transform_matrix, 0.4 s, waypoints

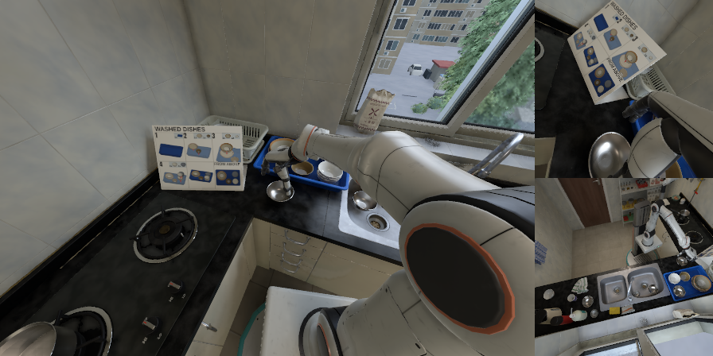R 542 198 937, 0 -1 -100, 74 67 -1, 136, tips 21 -12 176, 33 146 178, 9 146 178, -14 57 94, -30 55 85. Base. Camera 21 168 1480, 70 9 -71, 13 -99 0
matrix: -0.671 0.741 -0.001 0.542 0.741 0.671 -0.011 0.198 -0.007 -0.009 -1.000 0.937; gripper: 0.136; thumb: 0.021 -0.012 0.176; index: 0.033 0.146 0.178; middle: 0.009 0.146 0.178; ring: -0.014 0.057 0.094; little: -0.030 0.055 0.085
base: 0.000 0.000 0.000

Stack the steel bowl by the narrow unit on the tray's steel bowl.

matrix: -0.671 0.741 -0.003 0.546 0.741 0.671 -0.001 0.182 0.001 -0.003 -1.000 0.914; index: 0.034 0.146 0.177; little: -0.030 0.056 0.084
